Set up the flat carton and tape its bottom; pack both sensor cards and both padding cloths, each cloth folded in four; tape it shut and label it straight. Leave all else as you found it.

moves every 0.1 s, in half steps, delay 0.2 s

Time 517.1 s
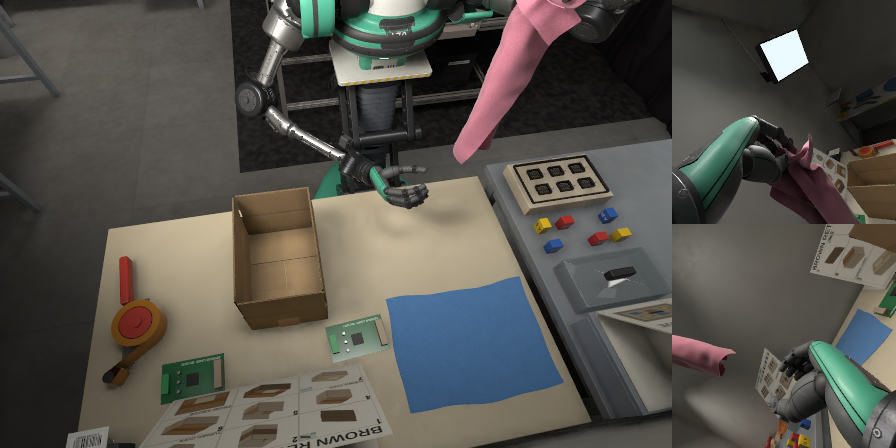C559 R549674384590458488486500401039t515520624i521574625m504574626r488574622l473576609e444683461 L570566381445574461561567542000t517452621i529444625m504445625r487449622l472447609e639614449

R507482498492522488500t501505500i500498500m500498500
R508476497492526485500t500502500
R510474498490528484500t501505500i500497500r500499500l500499500
R510474498490530484500t500499500i500499500m500499500r500499500l500499500
R510476498490530484500t500499500r500499500l500499500
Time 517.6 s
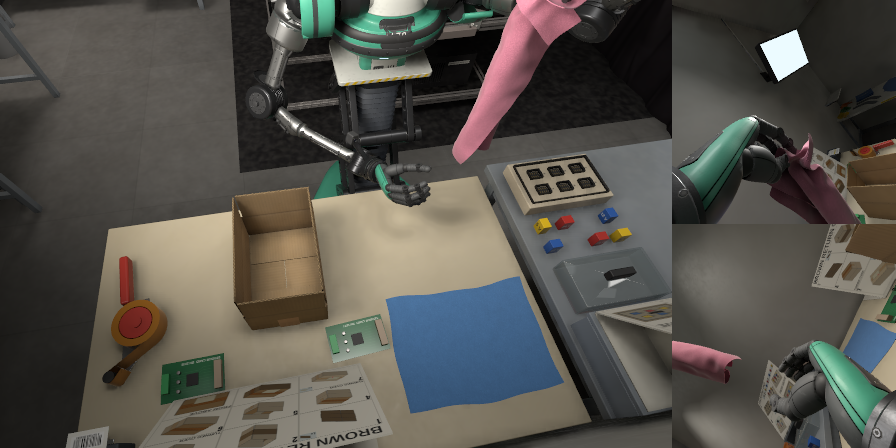C559 R550670383584450478473497404034t515523624i521572625m504572626r488573622l472575609e452689465 L570566381445574461561567542000t517452621i529444625m504445625r487449622l472447609e639614449

R511474496490530484500t500499500i500501500r500498500l500498500
R511472496489528482500t500505500i500498500m500499500
R511472496489528482500t500501500i500499500m500498500
R511474494490528484500t500504500i500498500r500499500l500499500
R511474494490530484500t500508498i500495499m500496499r500499500l500499500
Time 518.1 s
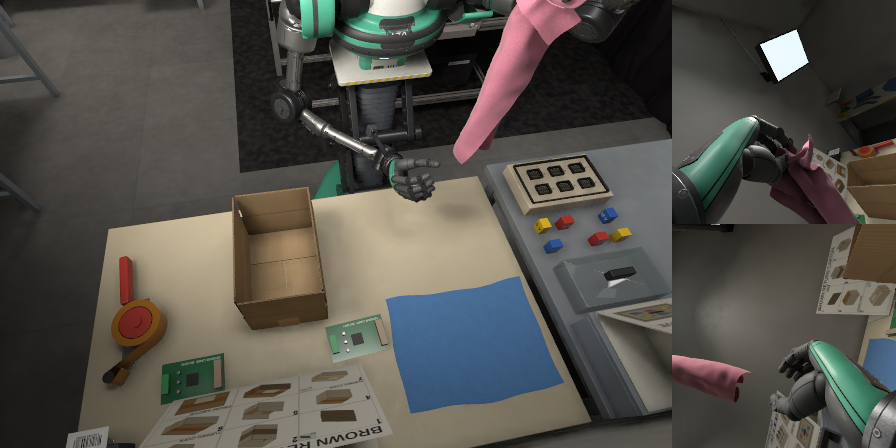C559 R552663381568436463448494415032t515524624i521571625m504571625r488571622l472573609e469695469 L570566381445574461561567542000t517452621i529444625m504445625r487449622l472447609e639614449

R511472496490530481500t500501500i501500500m500499500l500499500
R511472496490528481500t500498500i500499500r500499500l500498500
R511476496492526485500i500501501l500499500
R510478495492522488500e546488474
R507484495495516490500e529488470
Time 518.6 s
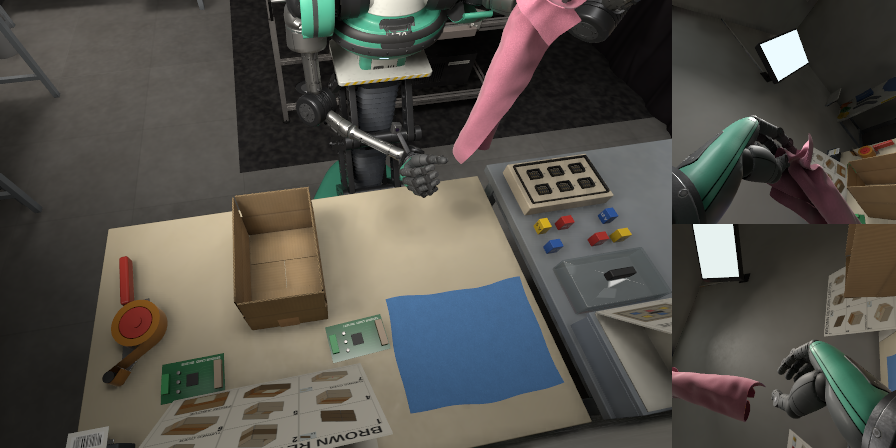C559 R554656379546424454427497432025t515528624i521568625m504568625r488570622l472572609e487695467 L570566381445574461561567542000t517452621i529444625m504445625r487449622l472447609e639614449

R503488497495512493500e517490475
R501494498
R502496501498502499500
hold
hold
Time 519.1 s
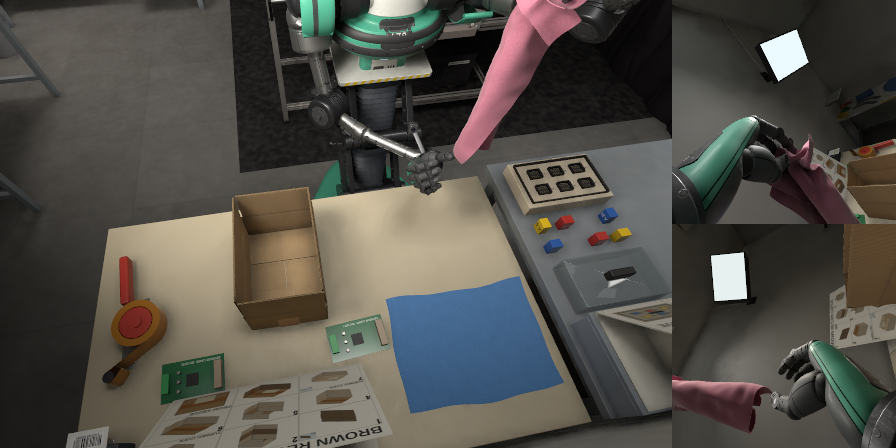C559 R555652378533418453418499443028t515526624i521568626m504569625r488569622l472571609e495693461 L570566381445574461561567542000t517452621i529444625m504445625r487449622l472447609e639614449

hold
hold
hold
R498500499
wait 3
R503496497m500499500r500499500l500499500
R504490495i500499500e498496485
R505484491t500503500i500497500e498492477
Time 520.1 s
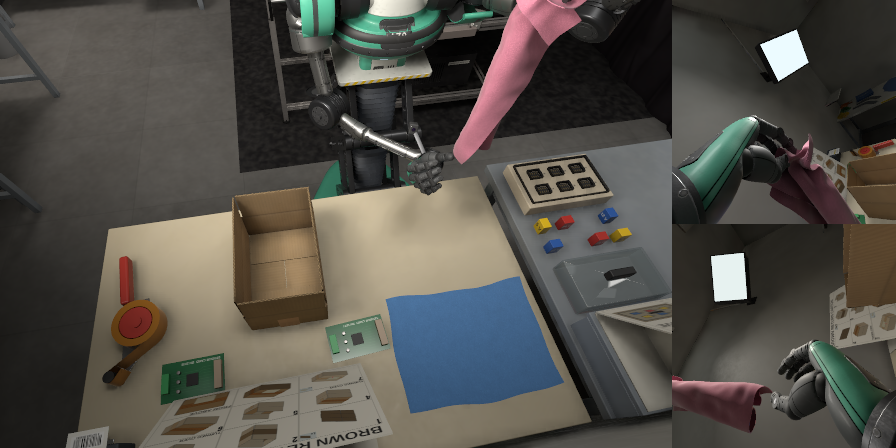C559 R555652378533418453418500443028t515526624i521568626m504569625r488569622l472571609e495693461 L570566381445574461561567542000t517452621i529444625m504445625r487449622l472447609e639614449

R506480490t500500501i500499500e500492476
R508478488e503490479
R508478488t500499500r500499500l500499500e503492479
R508478488501500498500t500501500m500499500e504490477
R508480488t500501500e504490477
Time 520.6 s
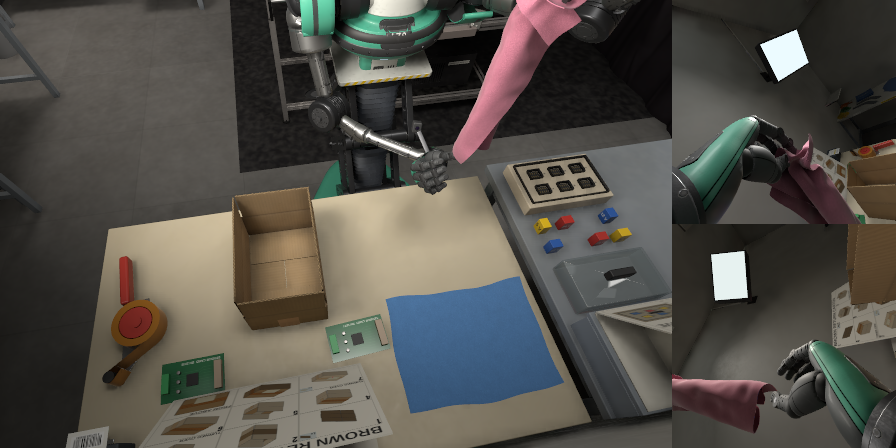C559 R557648376533418453418500443026t515526625i521567626m504568625r488568622l472570609e495691457 L570566381445574461561567542000t517452621i529444625m504445625r487449622l472447609e639614449

R508482491e503490479
R508484491i500499500e501490480
R504486493e499492483
R502490494e498492485
hold
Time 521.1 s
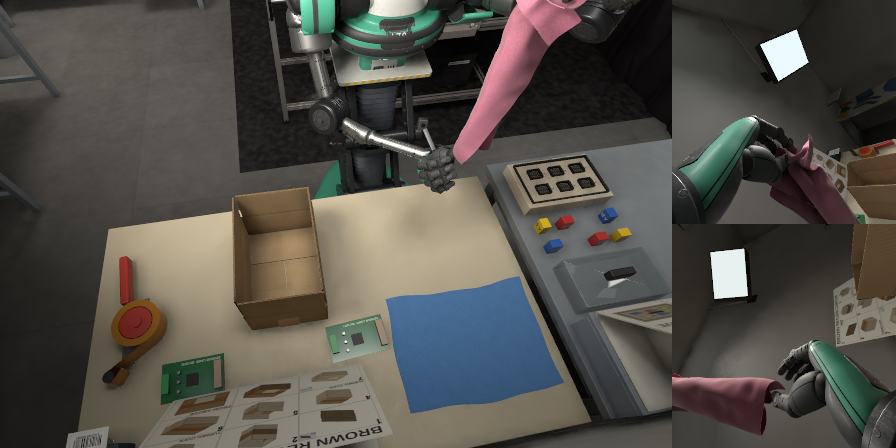C559 R559644373532418452418500443025t515527625i521567626m504567625r488567622l472569609e495688451 L570566381445574461561567542000t517452621i529444625m504445625r487449622l472447609e639614449

hold
hold
Rt500502500i500499500r500496500l500496500
Rt501510497i500494498m500497499
Rt500503500i500497500m500498500r500498500l501498500
Rt500506498i500497499m500498499r500499500l501499500
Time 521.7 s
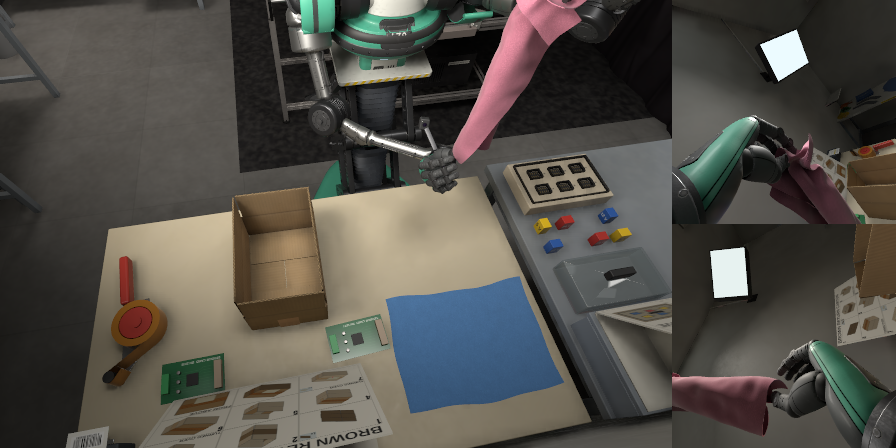C559 R559642372533418452418500443024t515527625i521566626m504567625r488567622l472569609e495687449 L570566381445574461561567542000t517452621i529444625m504445625r487449622l472447609e639614449

Rt501515495i500492498m500496499
Rt500501500i500499500m499500500
Rt500506498i500496499m500498499r500496500l500496500
Rt499491504i500503502m500500501r500498500l500497500
Rt499496502i500500501m500497501r500497500l500497500
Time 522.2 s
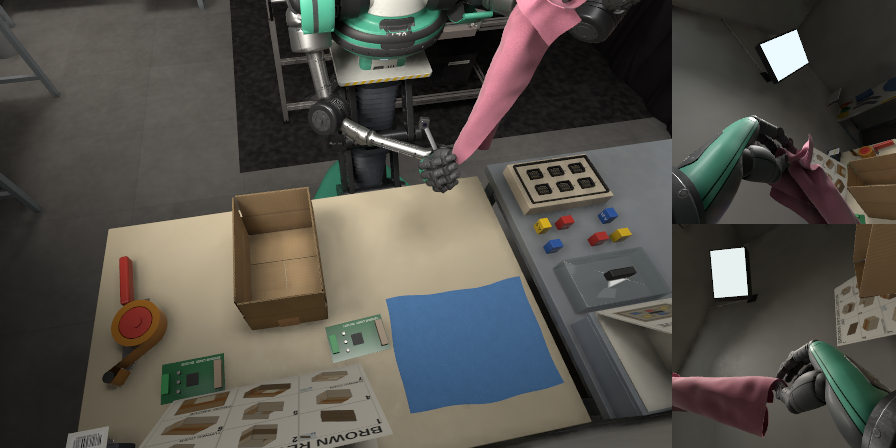C559 R559642372533418452418500443004t516541621i521558624m504563624r488564622l473566609e495687449 L570566381445574461561567542000t517452621i529444625m504445625r487449622l472447609e639614449

Rm500497501
Rt501506499i500497499m500499500
Rt502520493i499490496m500496498
Rt500502500i500497500m500496500r500496500l500497500
Rt500504498i500498499m500497499r500494500l500495500
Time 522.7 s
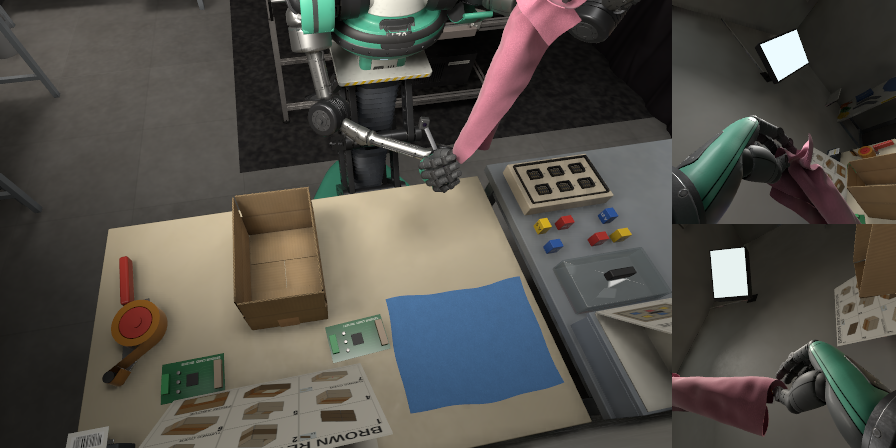C559 R559642372533418452418500443009t515536624i521559625m504560625r488560622l473562610e495687449 L570566381445574461561567542000t517452621i529444625m504445625r487449622l472447609e639614449

Rt502518492i500489496m500495498l500494500
Rt504529484i499483492m501492496r500496500
Rt504529483i499482492
Rt504527484m500494498
Rr500499500l500499500
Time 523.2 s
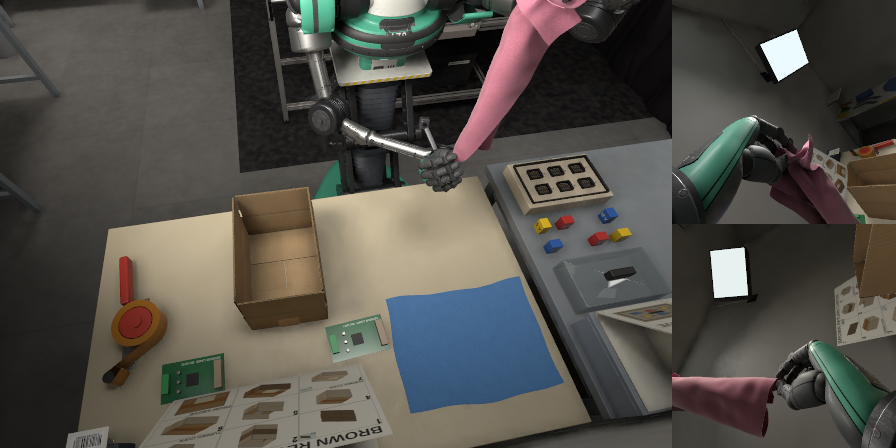C559 R559642372533418452418500443000t516546621i522556624m504554623r488554622l473556610e495687449 L570566381445574461561567542000t517452621i529444625m504445625r487449622l472447609e639614449

Rt504520488i492488495m500492497r500499500l500498500
Rr500498500
Ri494486494l500498500
Rt506518489i498482492
Rm502491496r500499500
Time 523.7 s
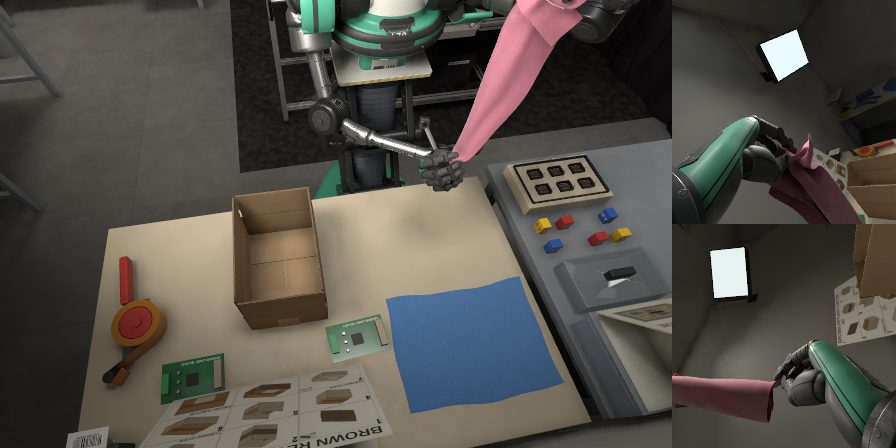C559 R559642372533418452418500443000t513555617i521552624m503554624r488552622l472554610e495687449 L570566381445574461561567542000t517452621i529444625m504445625r487449622l472447609e639614449

Rt506519488
Rm502490496r500499500l500499500
R500498500t505521487r500499500
hold
Rt505521487r500499500l500499500
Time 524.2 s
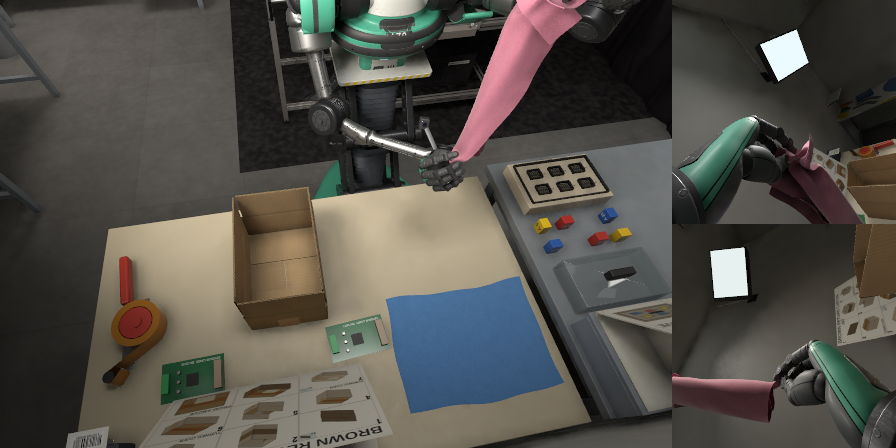C559 R559642372533418452418500443000t515555618i524551624m504553624r488550622l472552610e495687449 L570566381445574461561567542000t517452621i529444625m504445625r487449622l472447609e639614449

R500498503i495482491m501491495
hold
hold
hold
hold
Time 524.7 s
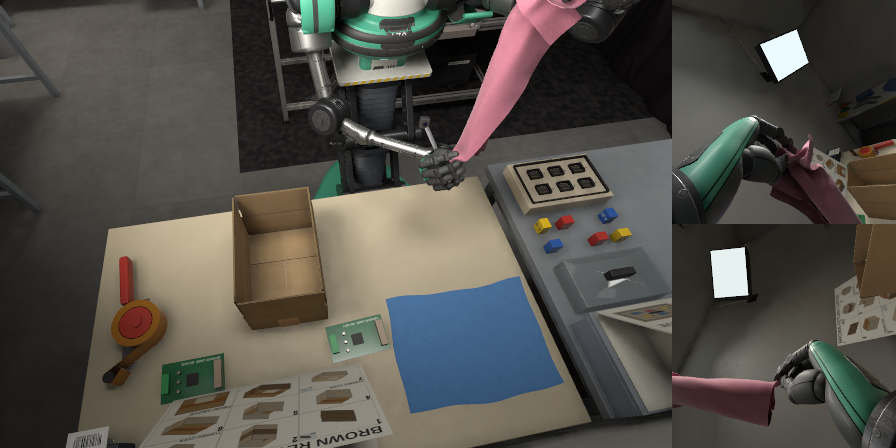C559 R559642372533418452418500443000t515556618i523553625m504551624r488549622l472551610e495687449 L570566381445574461561567542000t517452621i529444625m504445625r487449622l472447609e639614449

hold
hold
hold
hold
hold
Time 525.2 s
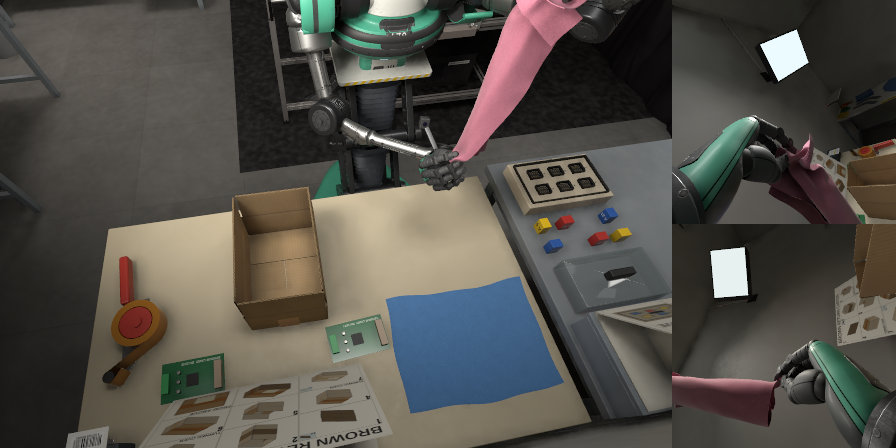C559 R559642372533418452418500443000t515556618i523553625m504551624r488549622l472551610e495687449 L570566381445574461561567542000t517452621i529444625m504445625r487449622l472447609e639614449

hold
hold
hold
hold
hold
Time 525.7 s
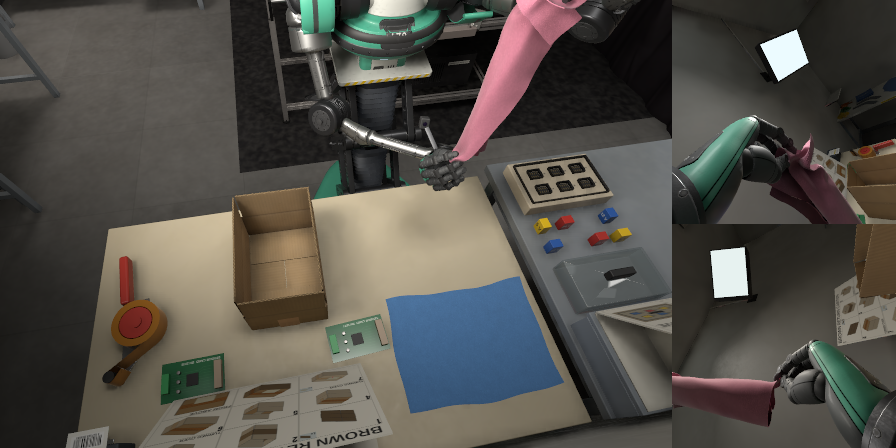C559 R559642372533418452418500443000t515556618i523553625m504551624r488549622l472551610e495687449 L570566381445574461561567542000t517452621i529444625m504445625r487449622l472447609e639614449

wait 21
Re508504509
Re514508520
R498500499e515510526
R491500498500496506500e493510518 L502504501
R484502494501492511500e467512508 L504512501
R472504489501488520500e439512503 L506520502
